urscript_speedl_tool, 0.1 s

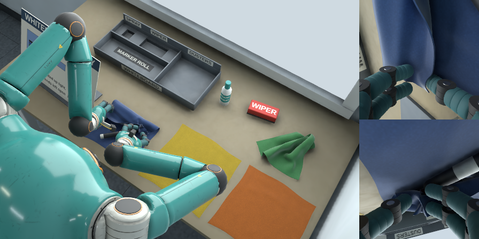R -116 1232 709, 20 67 72, -89 -18 42, 15, tips 0 -17 145, 12 15 147, -12 15 147. L -240 1237 793, 18 72 67, -45 66 -60, 13, tips 0 16 145, 12 -15 146, -12 -15 146. Base. Camera 1264, 2 85 53, 100 -3 0

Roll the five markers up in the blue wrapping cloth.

speedl(in_tool([0.000, 0.000, 0.000, 0.00, 0.00, 0.00]), a=5) # right
rq_move(226) # right
set_thumb([0.000, 0.000, 0.000]) # right
set_index([0.000, 0.000, 0.000]) # right
set_middle([0.000, 0.000, 0.000]) # right
speedl(in_tool([0.000, 0.000, 0.000, 0.00, 0.00, 0.00]), a=5) # left
rq_move(231) # left
set_thumb([0.000, 0.000, 0.000]) # left
set_index([0.000, 0.000, 0.000]) # left
set_middle([0.000, 0.000, 0.000]) # left
set_base([0.000, 0.000, 0.00])
